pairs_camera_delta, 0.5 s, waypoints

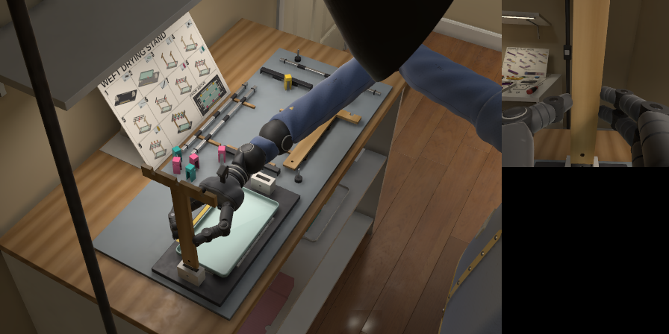R -138 147 1442, -52 63 -57, -85 -36 37, 34, tips 0 -28 176, 15 28 177, -15 28 177. Base. Camera 1318, 0 -70 -71

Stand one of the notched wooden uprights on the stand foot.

position x=+1 y=+8 z=+9 grip=-15 thumb thumb_x=+0 thumb_y=+22 thumb_z=-9 index index_x=+0 index_y=-18 index_z=-6 middle middle_x=+0 middle_y=-18 middle_z=-6 | base forward=+0 left=+1 turn_left=+0.0
